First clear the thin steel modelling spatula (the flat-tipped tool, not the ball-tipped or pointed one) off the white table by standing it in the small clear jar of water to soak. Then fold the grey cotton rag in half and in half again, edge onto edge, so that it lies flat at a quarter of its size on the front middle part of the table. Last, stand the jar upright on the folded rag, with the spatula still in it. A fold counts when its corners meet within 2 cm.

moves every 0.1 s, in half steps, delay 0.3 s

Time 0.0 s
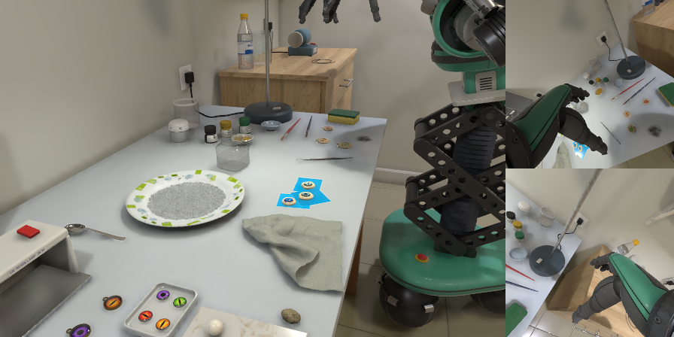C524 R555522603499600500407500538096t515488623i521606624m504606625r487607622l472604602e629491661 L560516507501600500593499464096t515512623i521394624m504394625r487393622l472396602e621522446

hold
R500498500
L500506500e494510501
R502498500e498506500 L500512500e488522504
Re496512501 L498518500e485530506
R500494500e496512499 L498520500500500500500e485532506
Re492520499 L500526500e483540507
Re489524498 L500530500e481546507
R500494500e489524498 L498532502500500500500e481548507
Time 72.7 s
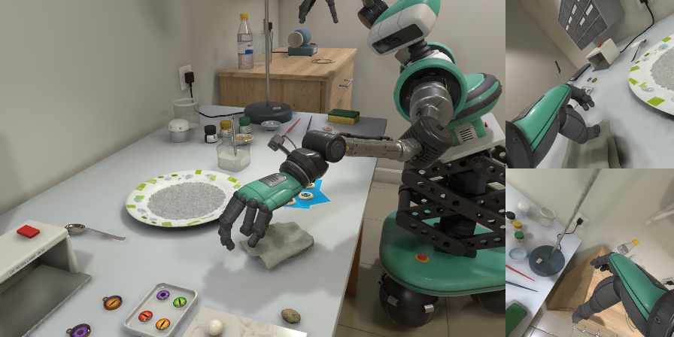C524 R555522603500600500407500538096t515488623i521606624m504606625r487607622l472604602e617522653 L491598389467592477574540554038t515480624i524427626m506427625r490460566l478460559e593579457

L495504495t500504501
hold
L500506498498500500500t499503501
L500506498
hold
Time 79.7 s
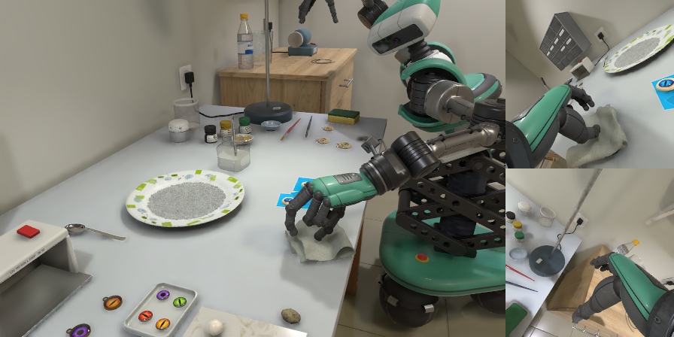C524 R555522603500600500407500538096t515488623i521606624m504606625r487607622l472604602e617522653 L520597394459591493589542516037t515479624i524427626m506427625r490460566l478460559e628569450

L502502500500490500500t500501501
L506502499500482500500
L510502496500476500500t500502501
L512502496500470500500
L512502496500464500500t500505501
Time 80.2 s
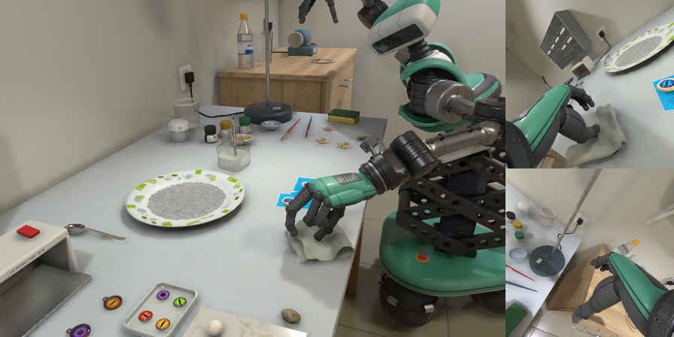C524 R555522603500600500407500538096t515488623i521606624m504606625r487607622l472604602e617522653 L520597394459591491589542519037t515478624i524427626m506427625r490460566l478460559e629568450

L512502498500462502500
L495464505512460524500t500506500
L478426514526462550500t500507500
L480444513523464541500t500503500
L500498502511460508500t500499500
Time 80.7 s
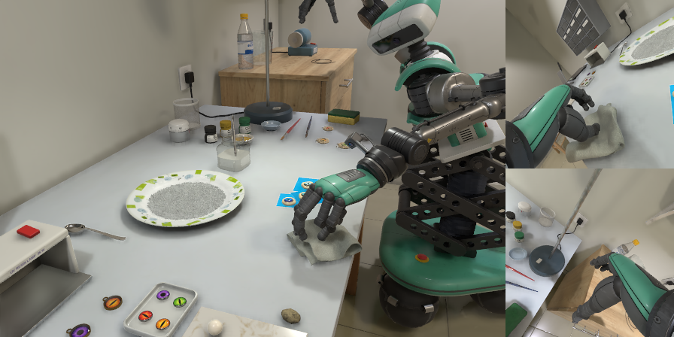C524 R555522603500600500407500538096t515488623i521606624m504606625r487607622l472604602e617522653 L523597392463591480580542543035t515476625i524427626m506427625r490460566l478460559e632549453

L522552488498456476500t500497500
L544582481487456456500
L544566483488458463500
L535536488495460479500t499502500
L521528491501470492500t497510502
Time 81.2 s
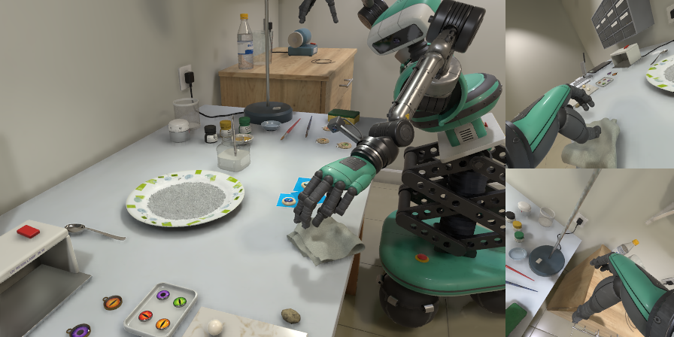C524 R555522603500600500407500538096t515488623i521606624m504606625r487607622l472604602e617522653 L523592392458587475554547570040t515481625i524427626m506427625r490460566l478460559e603519475

L511524492501484496500t495515503
L507522493t494519503
Lt494521503
Lt493524503
L507522495t493525503
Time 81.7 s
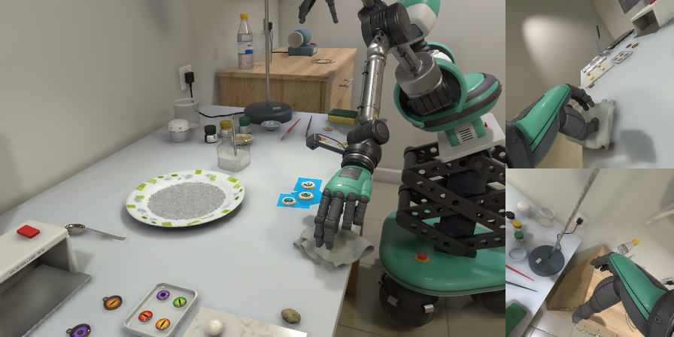C524 R555522604500600500407500538096t515488623i521606624m504606625r487607622l472604602e617522653 L529598390480590462540543581025t519467622i524427626m506427625r490460566l478460559e577522493

L506514497507500495500t492527502
L506506497513500492500t492529502
L503492495518500489500t494529501
L501478494522500486500t496525500
L499460492526500486500t499517499e589486435
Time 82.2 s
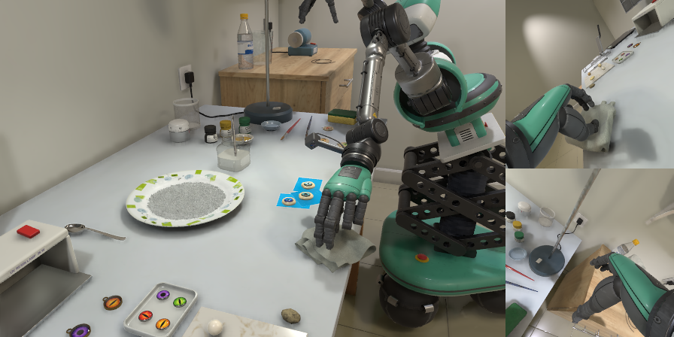C524 R555523604500600500407500538096t515488623i521606624m504606625r487607622l472604602e617522653 L529597390481591463540542581030t516471623i524427626m506427625r490460566l478460559e578522493

L496440490528500485500t502500500e599502421
L500432490528500485500t505485501e579522424
L501444492526502486500t505481501e543536440
L499468496517502491500t504485500e517528467
L500488500508500497500t502492500e504512487
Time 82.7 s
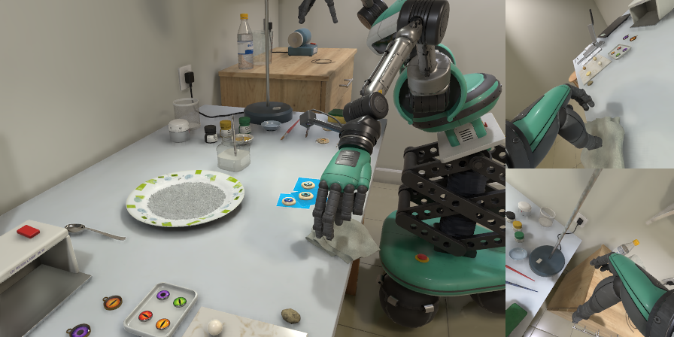C524 R555522603500600500407500538096t515488623i521606624m504606625r487607622l472604602e617522653 L529589389491598482543520588058t510500624i524427626m506427625r490460566l478460559e597518479

hold
hold
hold
L498502502500502498500
L491502508500504498500
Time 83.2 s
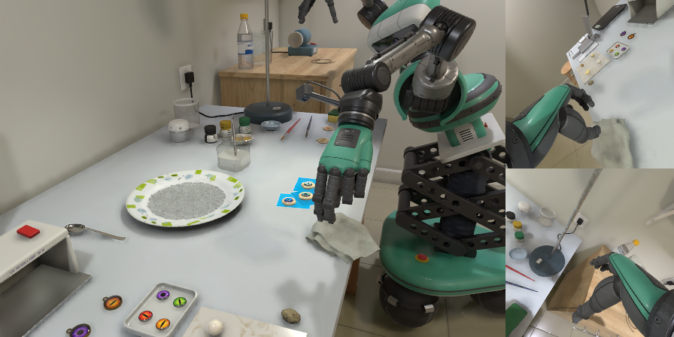C524 R555522603500600500407500538096t515488623i521606624m504606625r487607622l472604602e617522653 L529582389498600496544505590039t515481625i524427626m506427625r490460566l478460559e603523471

L480500513500508498500
L471500521499514496500
L462500528499518494500
L453498536497522494500e492512491
L448496541497526494500e492516489
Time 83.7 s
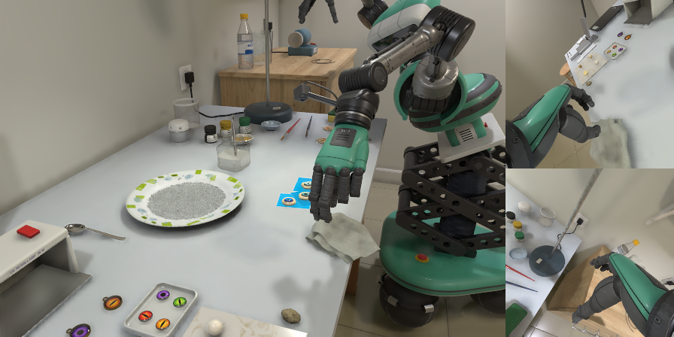C524 R555522603500600500407500538096t515488623i521606624m504606625r487607622l472604602e617522653 L528582390499600495547505588038t515480625i524427626m506427625r490460566l478460559e602524471

L443492546497530494500e490518489
L439488550497532492500e486520490
L438482555495534493500e484520490
L440478554493534495500e485522492
L442472554493536497500e485524492
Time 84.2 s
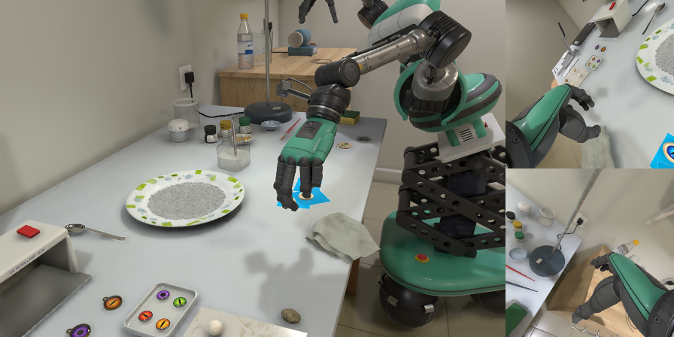C524 R555522603500600500407500538096t515488623i521606624m504606625r487607622l472604602e617522653 L515582399503600493565503576038t515480625i524427626m506427625r490460566l478460559e599527469

L447466551491536497500e486526490
L455460546492534499500e488526488
L464456538492532501500e488528488
L470452529492530503500e488530488
L481452519492528503500e490532487
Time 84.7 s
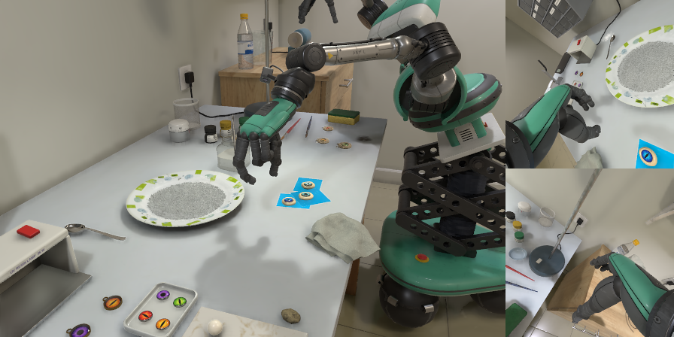C524 R555522603500600500407500538096t515488623i521606624m504606625r487607622l472604602e617522653 L500575413506599485585503552038t515480625i524427626m506427625r490460566l478460559e595533467

L491450506492524503500e490530489
L503454493492520503500e492530489
L514460484495516505500e494532487
L522468474497514505500e496534486
L531478465500512502500e496532490
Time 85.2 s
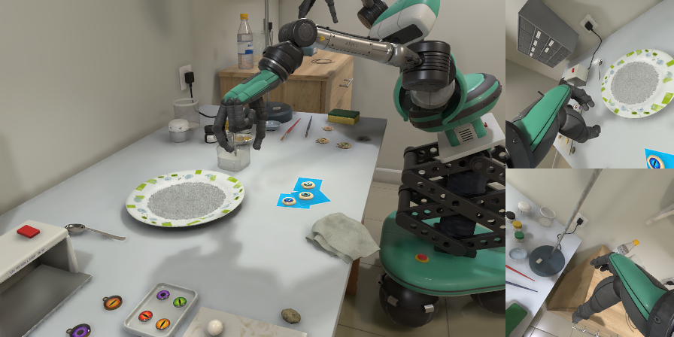C524 R555522603500600500407500538096t515488623i521606624m504606625r487607622l472604602e617522653 L493563419499597478596507528038t515480625i524427626m506427625r490460566l478460559e592540464

L540488457502510502500e498530488
L547498452504506501500e502530488
L551510449504506501500e504534487
L555522449506504499500e502530488
L555532451508504497500e505528491
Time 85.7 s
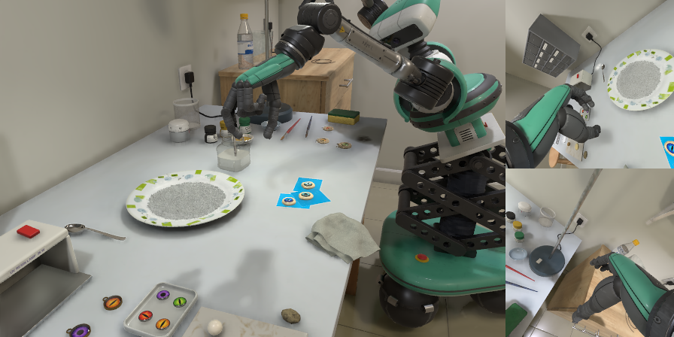C524 R555522603500600500407500538096t515488623i521606624m504606625r487607622l472604602e617522653 L499557412494597477598510515038t515480625i524427626m506427625r490460566l478460559e591549461

L555538455510504496500e505526491
L554542461512504498500e505528491
L551546465512504498500
L546548470512504496500
L543544475510502496500
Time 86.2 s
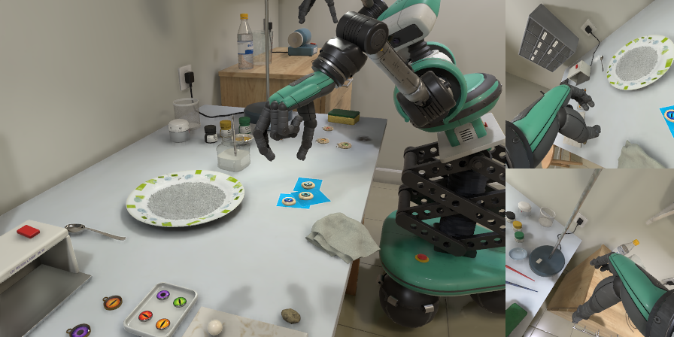C524 R555522603500600500407500538096t515488623i521606624m504606625r487607622l472604602e617522653 L512563400493598484599509511038t515480625i524427626m506427625r490460566l478460559e592557458

L540540481510502496500
L532538487508504497500
L525532490506504497500
L519524493506502499500
L514516496
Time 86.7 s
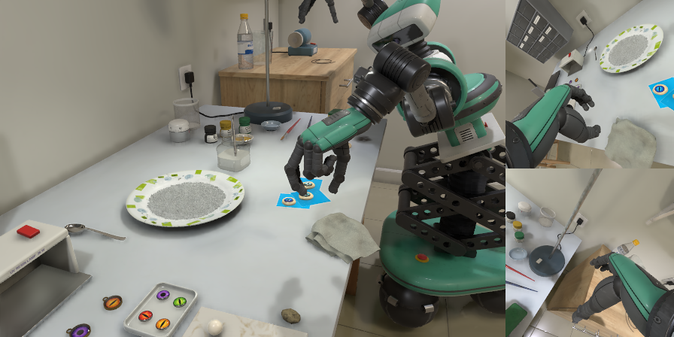C524 R555522603500600500407500538096t515488623i521606624m504606625r487607622l472604602e617522653 L524575393495600494599506509038t515480625i524427626m506427625r490460566l478460559e594563456

L508508499502500500500
L504502499
hold
hold
hold
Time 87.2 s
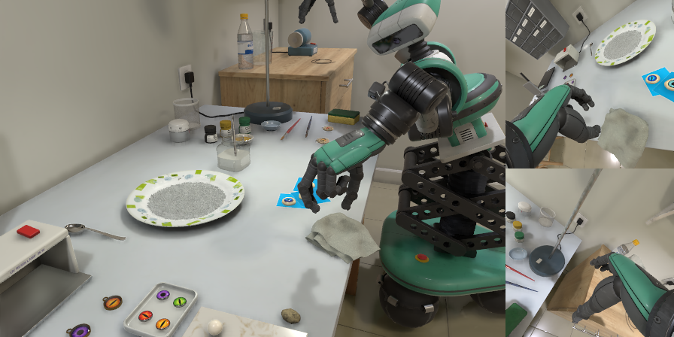C524 R555522603500600500407500538096t515488623i521606624m504606625r487607622l472604602e617522653 L529582391496600499600505507038t515480625i524427626m506427625r490460566l478460559e594566456

L503508506500500498500t500496500i500504500m500504500
L506518511t501490498i500505499m500504499r500500499l501500500
L511536518501500496500t500498500i500502500m500502500r499500500l501500501
L514546524503500493500t500492498i500504499m500503499l501500500
L514550526t501484496i499509498m500508498r500500498l500500498
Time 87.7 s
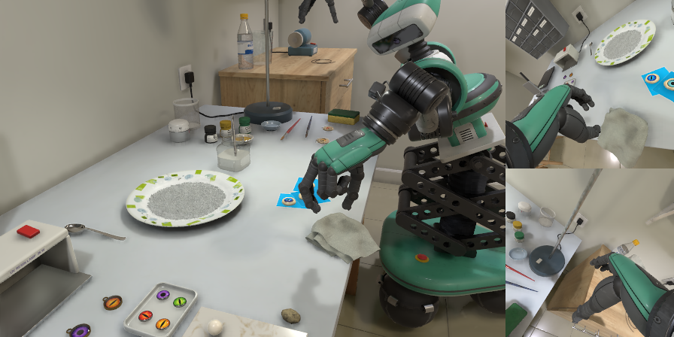C524 R555522603500600500407500538096t515488623i521606624m504606625r487607622l472604602e617522653 L529582392496600499600504507037t515480625i524427626m506427625r490460566l478460559e594567456

L511546520501500496500t500497500i500502500m500501500r501500500l500501500
L508540511t499506501i500497501m500498501
L505532505r500500501
L502524502500500498500l500500501
L500516500
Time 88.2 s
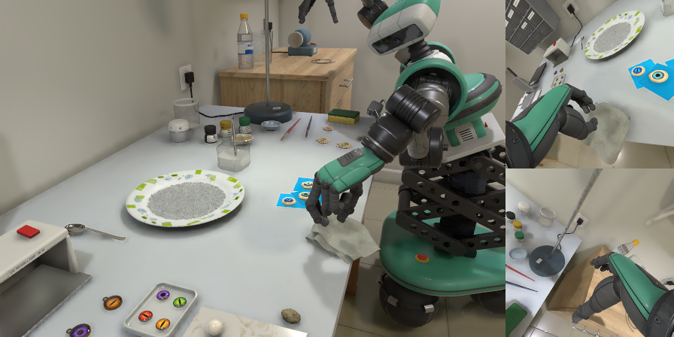C524 R555522603500600500407500538096t515488623i521606624m504606625r487607622l472604602e617522653 L532593397500600500600500507013t516464622i523436624m506435624r490460565l479461558e594585458

L500510500
L500506500
L500502500
hold
hold
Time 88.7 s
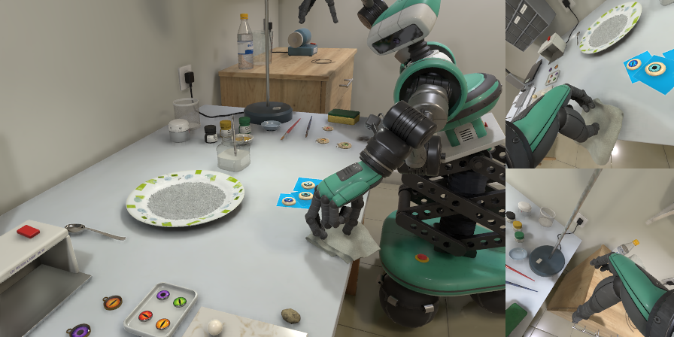C524 R555522603500600500407500538096t515488623i521606624m504606625r487607622l472604602e617522653 L533599398501600500600499507029t514475624i523431625m506431625r490460566l479461560e594590459

hold
L500502500
L500504500i501500500
hold
L502502500500498500500
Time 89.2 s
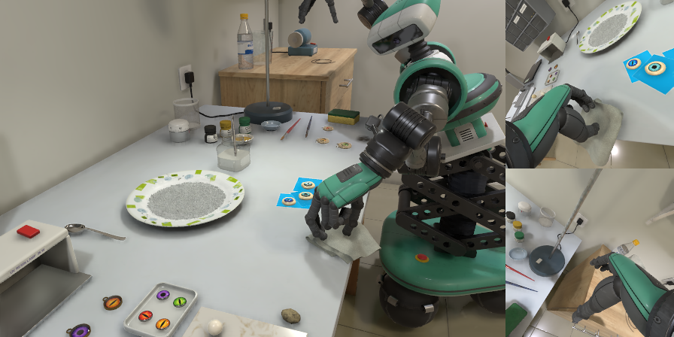C524 R555522603500600500407500538096t515488623i521606624m504606625r487607622l472604602e617522653 L533599398501600500600499507029t514475624i523431625m506431625r490460566l478461560e594590459

L500504498500492500500
L499504496500484500500t501501501
L499502494500474500500
L499504492502468500500i499499500
L498504490502464500500
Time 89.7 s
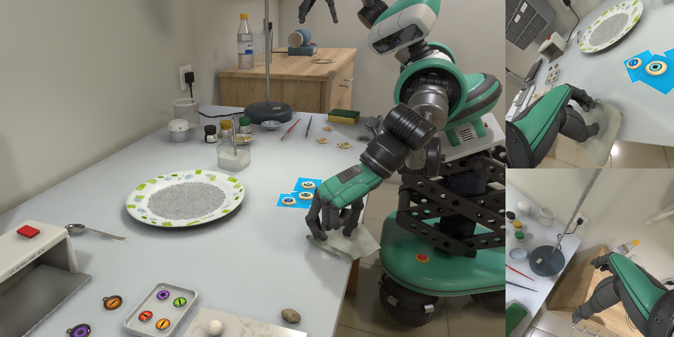C524 R555522603500600500407500538096t515488623i521606624m504606625r487607622l472604602e617522653 L533600398501600500600499510029t514475624i524431625m506431625r490460566l478461560e594591459

L498504490500462500500
L498504490500462500500t501500500
L498504490500464500500
L498506488500462500500
L496506488500462500500
